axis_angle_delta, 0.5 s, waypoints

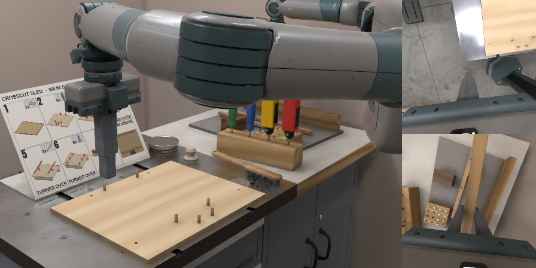R 348 -809 195, 0 -1 -100, -44 -90 1, 29. L 614 283 258, 0 0 -100, -53 -85 0, 0. Base. Camera 315 1114 624, 15 -93 -32, -99 -16 1

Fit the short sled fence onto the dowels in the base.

right position: 6.8 11.9 9.5; rotation: 0.03 0.00 1.00 16.5; gripper: 0.0
left position: -0.1 0.0 0.0; rotation: -0.79 -0.61 -0.08 0.1
base: 0.0 0.0 0.0
